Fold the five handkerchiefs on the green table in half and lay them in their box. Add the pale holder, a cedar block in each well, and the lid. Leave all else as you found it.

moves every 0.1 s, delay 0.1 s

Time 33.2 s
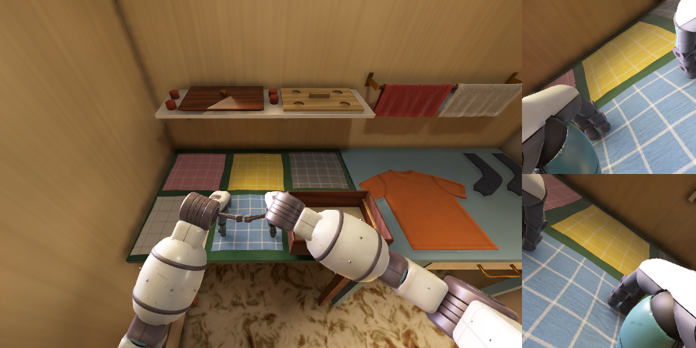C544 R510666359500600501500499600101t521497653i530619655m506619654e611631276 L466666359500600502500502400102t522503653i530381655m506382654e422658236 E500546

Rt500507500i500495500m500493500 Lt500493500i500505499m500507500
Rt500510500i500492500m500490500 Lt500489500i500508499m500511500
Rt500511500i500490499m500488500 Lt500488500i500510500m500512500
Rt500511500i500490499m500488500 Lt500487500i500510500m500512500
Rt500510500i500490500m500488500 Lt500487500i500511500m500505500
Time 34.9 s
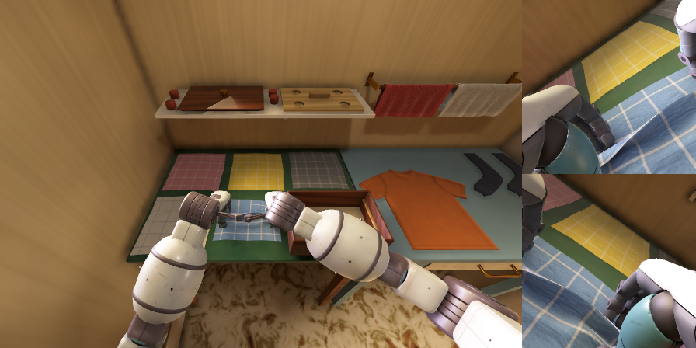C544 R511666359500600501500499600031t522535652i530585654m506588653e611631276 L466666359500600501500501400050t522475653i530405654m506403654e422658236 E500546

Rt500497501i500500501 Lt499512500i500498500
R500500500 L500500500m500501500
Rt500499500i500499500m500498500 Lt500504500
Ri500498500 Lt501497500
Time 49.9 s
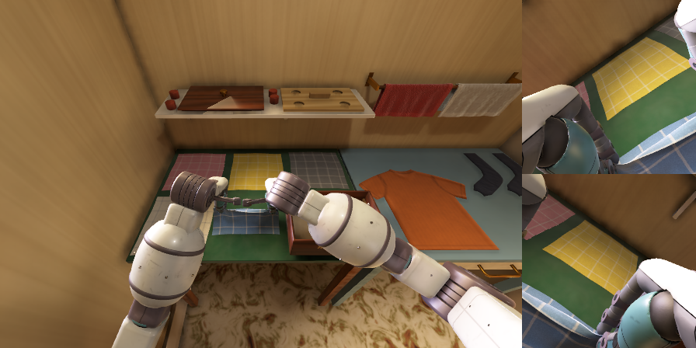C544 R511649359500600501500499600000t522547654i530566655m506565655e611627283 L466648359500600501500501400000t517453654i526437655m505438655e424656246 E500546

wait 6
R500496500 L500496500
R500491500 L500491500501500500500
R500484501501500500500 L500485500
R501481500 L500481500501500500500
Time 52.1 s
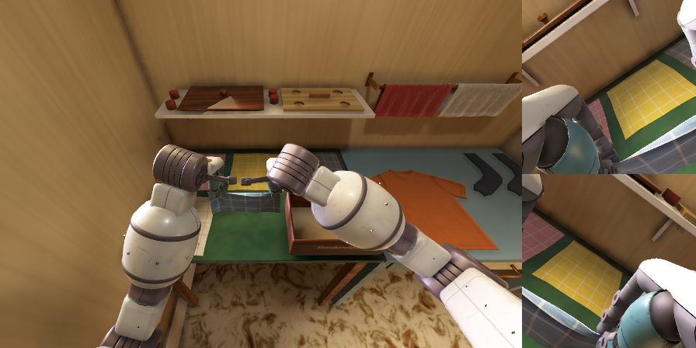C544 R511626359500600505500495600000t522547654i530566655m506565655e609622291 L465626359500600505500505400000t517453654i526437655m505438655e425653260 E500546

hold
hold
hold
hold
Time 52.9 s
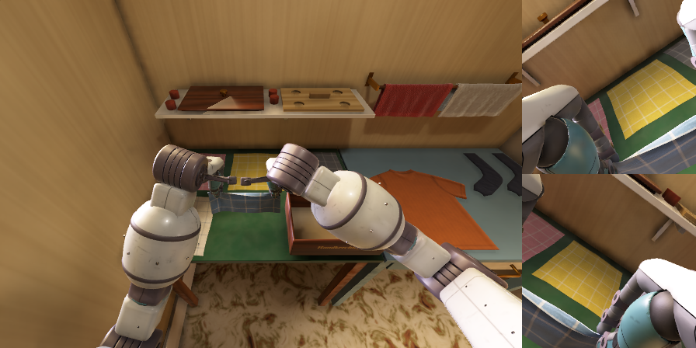C544 R511626359500600505500495600000t522547654i530566655m506565655e609622291 L465626359500600505500505400000t517453654i526437655m505438655e425653260 E500546

R503484497502500500500 L503484498502500500500e478490513
R505474496503500500500 L504474496503500500500e484489519
R508471494503500500500 L508470494503500500500
R512471494e509488506 L512471493
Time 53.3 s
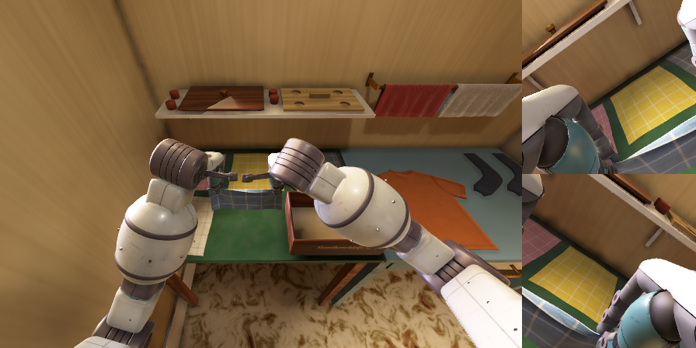C544 R512619358500600508500492600000t522547654i530566655m506565655e610620293 L467619358500600508500508400000t517453654i526437655m505438655e420650264 E500546

R515477494502500500500e513488502 L516476494502500500500
R519485494 L519485494
R522492493 L522492494e503495515
R528495494 L527494494e497491518
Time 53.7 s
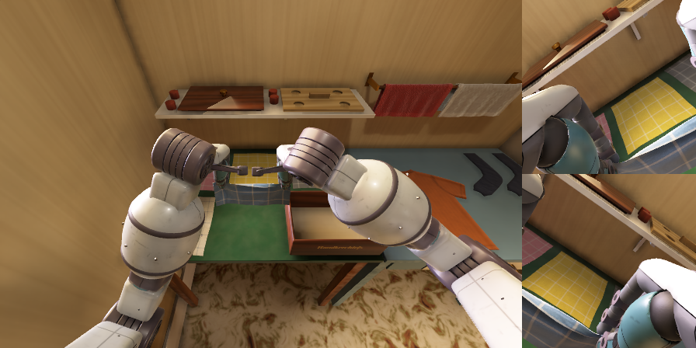C544 R519611355500599510500490599000t522547654i530566655m506565655e614616293 L473611356500599510500510401000t517453654i526437655m505438655e424648271 E500546

R532496494 L532496494e502491518
R536497494 L537497494e504490520
R539497494 L539497494e491481529
R538498494 L538497495e466463544
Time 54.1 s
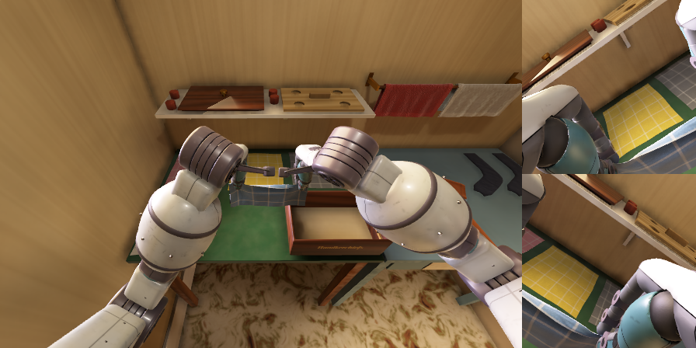C544 R532609353500599510500490599000t522547654i530566655m506565655e625612286 L487609353500599510500510401000t517453654i526437655m505438655e424645278 E500546

R535499495 L534498495e457451551
R534500495 L532499496e466449549
R536500495 L534500495e482454543
R538500494 L537500494e495458540
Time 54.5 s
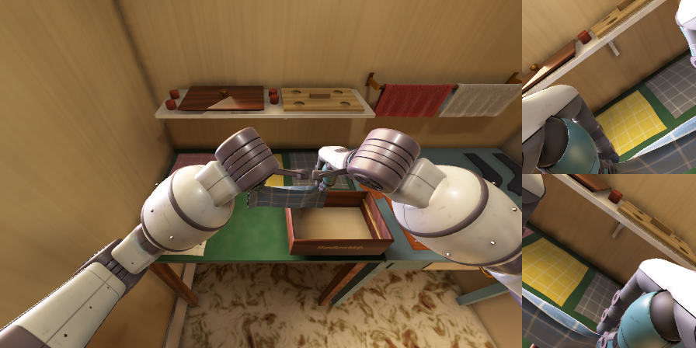C544 R547609351500599510500490599000t522547654i530566655m506565655e640607274 L501609351499599511500511401000t517453654i526437655m505438655e412628297 E500546

R539500494 L538500494e504461538
R539501494 L538501495e512464535
R539500495 L538500495e518467532
R538501494 L538501495e522471528
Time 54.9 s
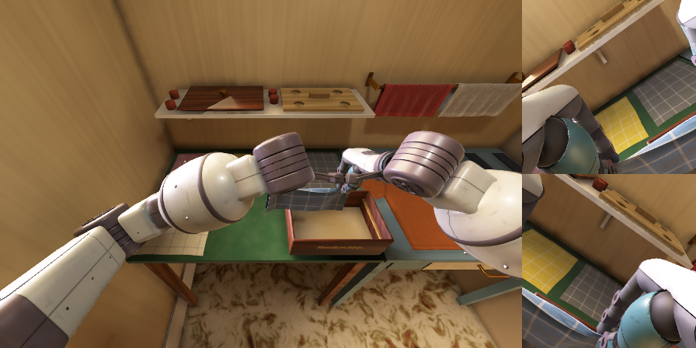C544 R562609348500599510500490599000t522547654i530566655m506565655e652597260 L516609349499599510500510401000t517453654i526437655m505438655e413612312 E500546

R538501494 L537500494e525474524
R535502493 L534500494e524477520
R532503493 L531501493e523479517
R527506491 L527505491e520482514
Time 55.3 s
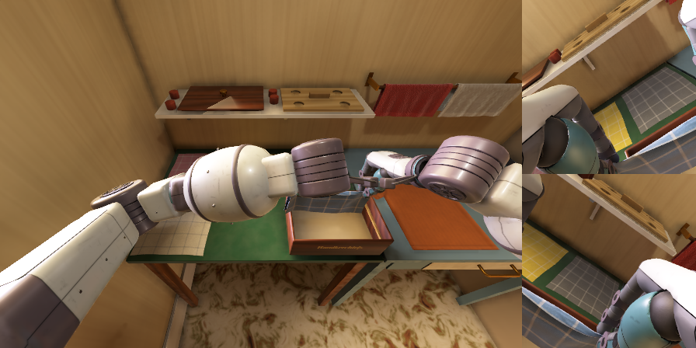C544 R576609346500599510500490599000t522547654i530566655m506565655e664581244 L530609346499599510500510401000t517453654i526437655m505438655e422601323 E500546

R523509490 L523509490e516483512
R518518488 L518518488e510483511
R514528486 L514527486e505482510
R509534485 L509533486e501491505
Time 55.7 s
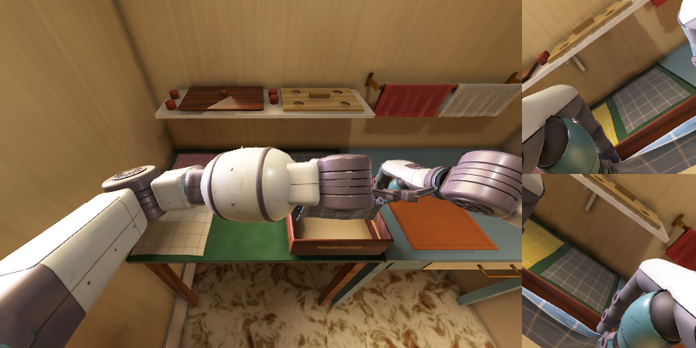C544 R585614342501599510500490599000t522547654i530566655m506565655e671561233 L539614342499599510500510401000t517453654i526437655m505438655e429594328 E500546

R505533487 L504533487e499504498
R501532488 L500532488e497514493
R500530490 L500530490e497515492
R500525492 L500525492e498512493
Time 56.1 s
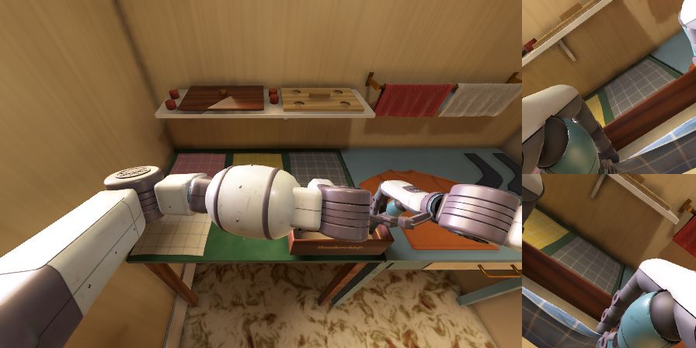C544 R586627336500599510500490599000t522547654i530566655m506565655e672551230 L541627336500600510500510400000t517453654i526437655m505438655e429594328 E500546

R501521494 L500520494e498510494
R501513496 L500512496e498506496
L500506498
hold
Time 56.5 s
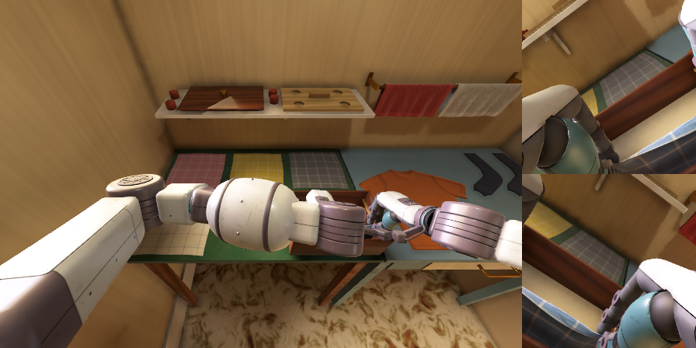C544 R586635334500599510500490599000t522547654i530566655m506565655e672555229 L541635334500600510500510400000t517453654i526437655m505438655e428598326 E500546

L499500500
hold
hold
R500500500
hold
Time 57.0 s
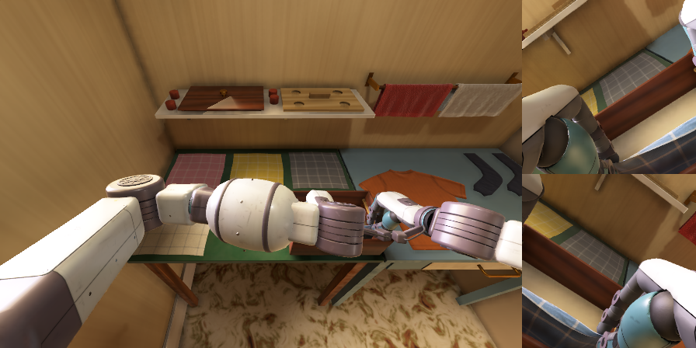C544 R587635334500599510500490599000t522547654i530566655m506565655e672555229 L541635334500600510500510400000t517453654i526437655m505438655e428598326 E500546

R500503500 L500503500
R500506501 L500506501
R500510502 L500510502
R500512503 L499511503
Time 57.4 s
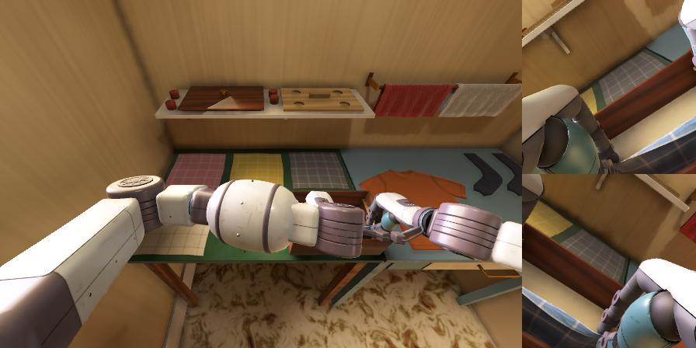C544 R587636335500599510500490599000t522547654i530566655m506565655e672556229 L541636335500600510500510400000t517453654i526437655m505438655e428599325 E500546

R500512507 L499512507
R500510513 L500510513
R500509517 L500510517e496497501
R500509517 L500510517e496497501
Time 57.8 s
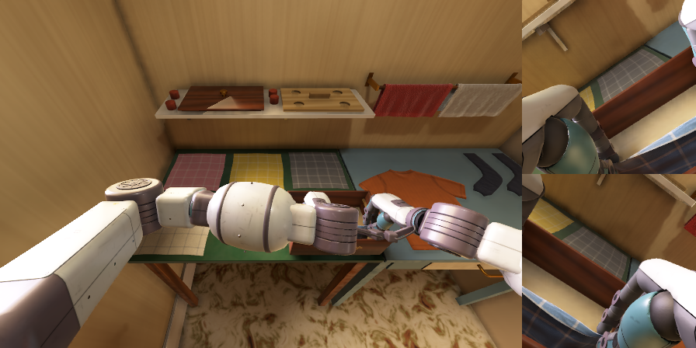C544 R586641338500600510500490600000t522547654i530566655m506565655e670566228 L541640338500600510500510400000t517453654i526437655m505438655e427600324 E500546

R500511516 L499511516e496499500
R500512514 L499512514501500500500e496501499
R500513513501500500500 L499513513e497502498
R500513512502500500500 L500513513502500499500e497502498
